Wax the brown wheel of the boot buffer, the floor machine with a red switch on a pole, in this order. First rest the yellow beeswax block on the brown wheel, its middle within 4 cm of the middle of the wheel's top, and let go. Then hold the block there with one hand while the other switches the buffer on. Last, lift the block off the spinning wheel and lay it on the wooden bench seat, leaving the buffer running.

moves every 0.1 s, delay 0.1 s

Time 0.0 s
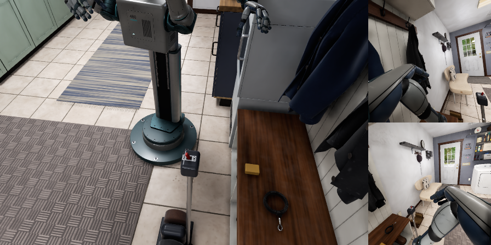C546 R426578459570568479488482402093t515490622i521603619m504605623r487605619l472601598e345580560 L561602468474567431449551569093t515510622i521397619m504395623r487394619l472398598e485564495

hold
L500501499
L502504496502501497500
L505510492505501493500e501501498
L509517487508502488500e501502497
L512523481511503484500e502503495
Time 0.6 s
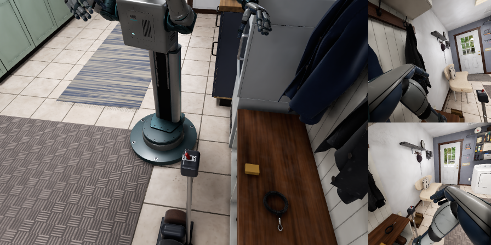C546 R426578459570568479488482402093t515490622i521603619m504605623r487605619l472601598e345580560 L562604466476571433453551571093t515510622i521397619m504395623r487394619l472398598e485564495

L515528477513504481500e503505493
L517533472514505477500e503506492
L519535469515506475500e502507491
L520537466516506473500e502507490
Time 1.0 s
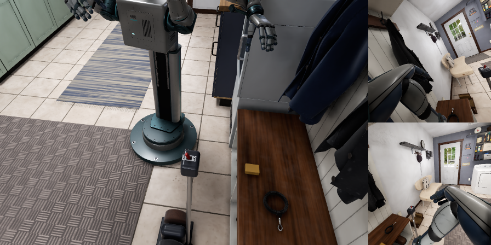C546 R426578459570568479488482402093t515490622i521603619m504605623r487605619l472601598e345580560 L567615458492584446469549582093t515510622i521397619m504395623r487394619l472398598e487566492

L520538464515506472500e502508490
L518537463515506472500e501508490
L515535464514505474500e501508491
L511533466513505476500e501508491
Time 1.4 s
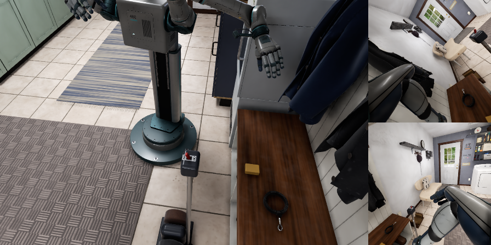C546 R426578459570568479488482402093t515490622i521603619m504605623r487605619l472601598e345580560 L578633442527591468498534594093t515510622i521397619m504395623r487394619l472398598e489569488

L507532468513504478500e500509492
L503529471512503481500e500507493
L500525476510503484500e500506494
L498520481509502487500e500505495
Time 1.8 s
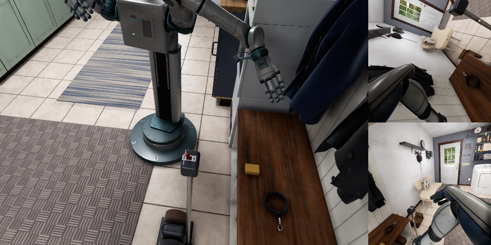C546 R426578459570568479488482402093t515490622i521603619m504605623r487605619l472601598e345580560 L582647428553583482511514598093t515510622i521397619m504395623r487394619l472398598e490572484

L497516486507501491500e499505496
L497512490505501493500e500504497
L498507495503501496500e500502498
hold
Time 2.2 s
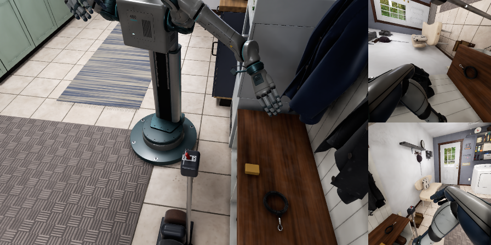C546 R426578459570568479488482402093t515490622i521603619m504605623r487605619l472601598e345580560 L582654422565575489515501599093t515510622i521397619m504395623r487394619l472398598e490574482

hold
hold
R500501500 L500500500
R500503500e500503500 L500503500e500503500
R500506500e500507500 L500507500e500507500
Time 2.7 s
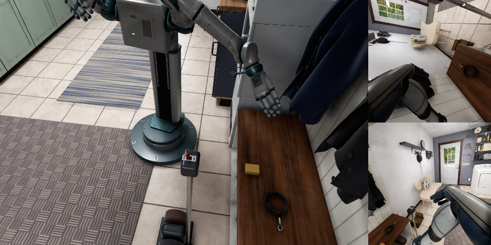C546 R426578459570568479488482402093t515490622i521603619m504605623r487605619l472601598e345580560 L581655421566575490515500599093t515510622i521397619m504395623r487394619l472398598e490574482

R500510500e500511500 L500510500e500510500
R500513500e500513500 L500513499e500513500
R500517500e500517500 L500517500e500517500
R500520500e500520500 L500520500e500520500
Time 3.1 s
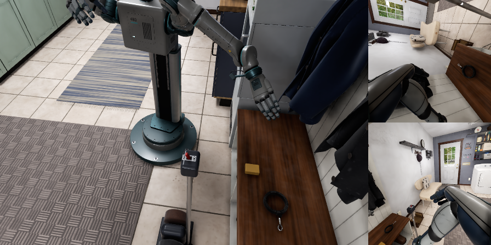C546 R426583459570568479488482402093t515490622i521603619m504605623r487605619l472601598e345584560 L581659421566575490515500599093t515510622i521397619m504395623r487394619l472398598e490579482

R500523500e500522500 L500523500e500523499
R500525499e499522500 L500525500e500524498
R500524500e499521500 L500524500e500523498
R500523500e499521500 L500523500e500522499
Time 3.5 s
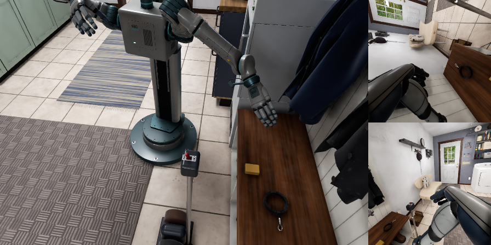C546 R426593459570568479488482402093t515490622i521603619m504605623r487605619l472601598e345594560 L581669421566575490515500599093t515510622i521397619m504395623r487394619l472398598e490588481

R500520500e500520500 L500520500e500520500
R500520500e500520500 L500520500e500520501
R500521500e500521500 L500520500e500520501
R500521500e500520500 L500520500e500520500
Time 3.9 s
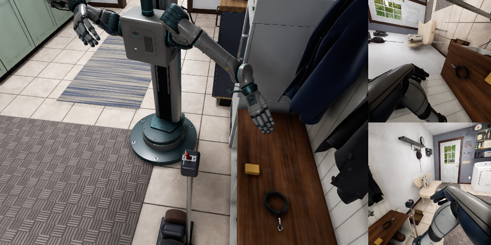C546 R426601459570568479488482402093t515490622i521603619m504605623r487605619l472601598e345603560 L581678421565575490515500599093t515510622i521397619m504395623r487394619l472398598e490598481

R500520500e500520500 L500520500e500520500
R500518500e501519500 L500519500e500519501
R501520500e500520500 L500520500e500520500
R500520500e500521500 L500520500e500520500
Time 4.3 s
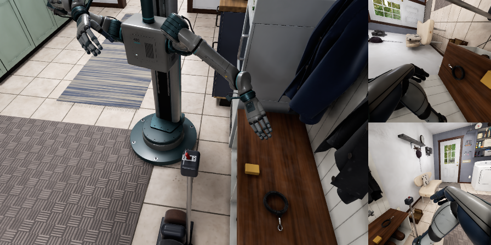C546 R426611459570568479488482402093t515490622i521603619m504605623r487605619l472601598e345612560 L581688421566575490515500599093t515510622i521397619m504395623r487394619l472398598e490606481

R500521500e500521500 L500521500e500521500
R500520500e500521500 L500520500e500521500
R500520500e500521500 L500520500e500520500
R500522500e500521500 L500521500e500521500
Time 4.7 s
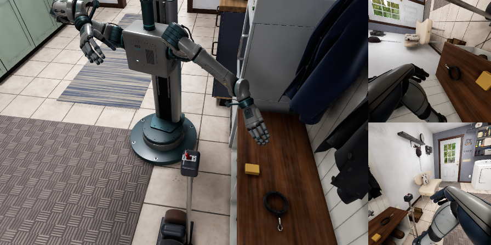C546 R426620459570568479488482402093t515490622i521603619m504605623r487605619l472601598e345621560 L581697421565575490515500599093t515510622i521397619m504395623r487394619l472398598e490616481

R500521500e500520500 L500520500e500520500
R500519500e500520500 L500520500e500520500
R500520500e500520500 L500521500e500521500
R500520500e500520500 L500520500e500520500
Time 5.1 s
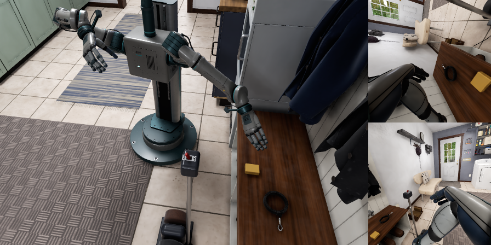C546 R426629459570568479488482402093t515490622i521603619m504605623r487605619l472601598e345630560 L581706421566575490515500599093t515510622i521397619m504395623r487394619l472398598e490625481

R500520500e500520500 L500519500e500520501
R500520500e500520500 L500519500e500520501
R500521501e500521500 L500521500e500521500
R500522500e500521500 L500522500e500521500
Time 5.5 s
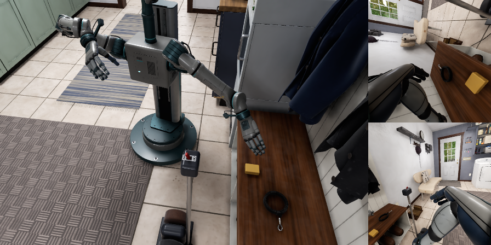C546 R426638459570568479488482402093t515490622i521603619m504605623r487605619l472601598e345639560 L581715421566575490515500599093t515510622i521397619m504395623r487394619l472398598e490633481

R500521500e500521500 L500522500e500521500
R500520500e500520500 L500520500e500520500
R500520500e500520500 L500520500e500520500
R500520500e500520500 L500520500e500520500
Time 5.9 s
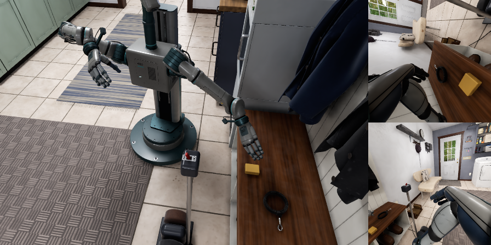C546 R426646459570568479488482402093t515490622i521603619m504605623r487605619l472601598e345648560 L581723421566575490515500599093t515510622i521397619m504395623r487394619l472398598e490643481

R500520500e500520500 L500520500e500520500
R500520500e500520500 L500520500e500520500
R500520500e500520500 L500520500e500520500
R500520500e500521500 L500520500e500520500
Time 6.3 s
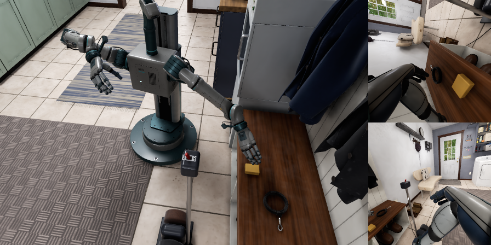C546 R426656459570568479488482402093t515490622i521603619m504605623r487605619l472601598e345657560 L581733421565575490515500599093t515510622i521397619m504395623r487394619l472398598e490651481

R500519500e500520500 L500519500e500519501
R500517500e501519500 L500516500e500518502
R500514500e502518499 L500514500e500516503
R500510500e501514499 L500511500e500512502
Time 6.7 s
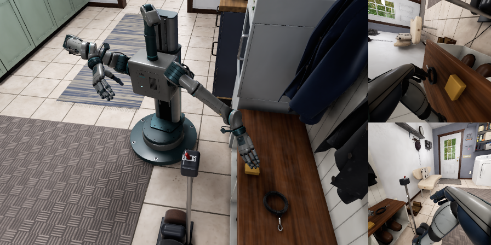C546 R426664459570568479488482402093t515490622i521603619m504605623r487605619l472601598e345665560 L581741421566575490515500599093t515510622i521397619m504395623r487394619l472398598e490660481

R500506500e500508500 L500507500e500507501
R500503500
hold
R500501500
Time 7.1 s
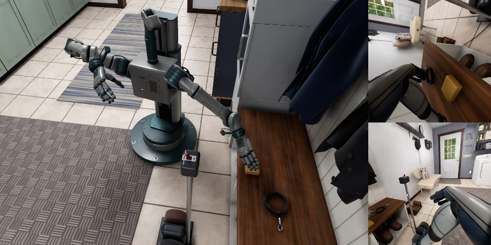C546 R426667459570568479488482402093t515490622i521603619m504605623r487605619l472601598e345669560 L581744421566575490515500599093t515510622i521397619m504395623r487394619l472398598e490663482

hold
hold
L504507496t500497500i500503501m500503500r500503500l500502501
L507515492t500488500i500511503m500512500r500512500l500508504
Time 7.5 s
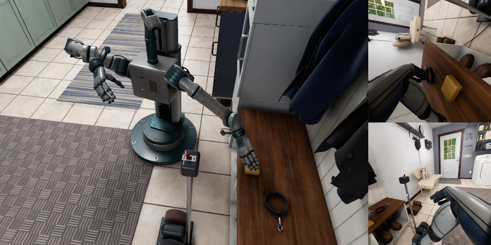C546 R426668459570568479488482402093t515490622i521603619m504605623r487605619l472601598e345669560 L581744421566575490515500599093t515510622i521397619m504395623r487395619l472398598e490663482

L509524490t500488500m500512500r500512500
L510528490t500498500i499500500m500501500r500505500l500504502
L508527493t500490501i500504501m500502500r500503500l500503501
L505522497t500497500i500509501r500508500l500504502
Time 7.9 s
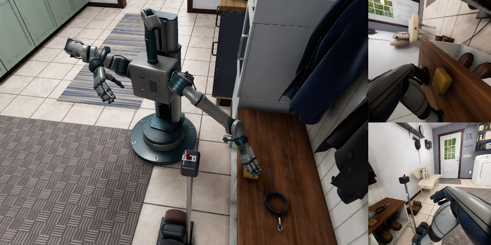C546 R426668459570568479488482402093t515490622i521603619m504605623r487605619l472601598e345669560 L585755417565575490515500599082t515501622i521404621m504404623r488405620l472406602e494670476

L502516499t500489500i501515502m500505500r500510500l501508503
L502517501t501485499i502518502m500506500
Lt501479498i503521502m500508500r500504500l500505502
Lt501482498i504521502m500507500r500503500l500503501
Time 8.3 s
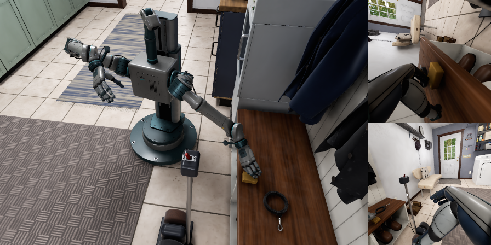C546 R426667459570568479488482402093t515490622i521603619m504605623r487605619l472601598e345669560 L585757415565574486516504599063t516486622i516408621m504409623r488415620l473413605e495675473

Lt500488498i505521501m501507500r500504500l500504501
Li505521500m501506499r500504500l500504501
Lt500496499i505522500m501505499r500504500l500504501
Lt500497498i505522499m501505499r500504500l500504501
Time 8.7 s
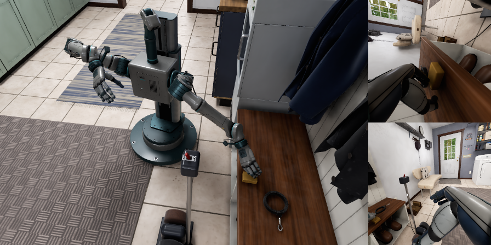C546 R426668459570568479488482402093t515490622i521603619m504605623r487605619l472601598e345669560 L585757415565574485516505599043t516471620i515411622m503415623r488418620l473417606e495676473

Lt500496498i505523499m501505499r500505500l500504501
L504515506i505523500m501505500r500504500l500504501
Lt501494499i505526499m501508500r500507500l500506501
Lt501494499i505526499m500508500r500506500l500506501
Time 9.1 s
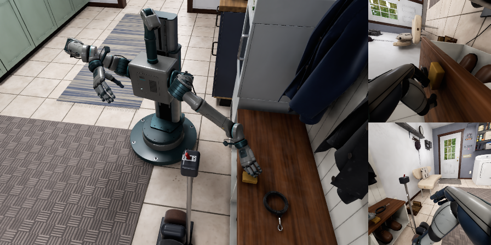C546 R426667459570568479488482402093t515490622i521603619m504605623r487605619l472601598e345669560 L586757415565574485516505599033t516467618i515416622m504421622r488424620l472423607e495676472

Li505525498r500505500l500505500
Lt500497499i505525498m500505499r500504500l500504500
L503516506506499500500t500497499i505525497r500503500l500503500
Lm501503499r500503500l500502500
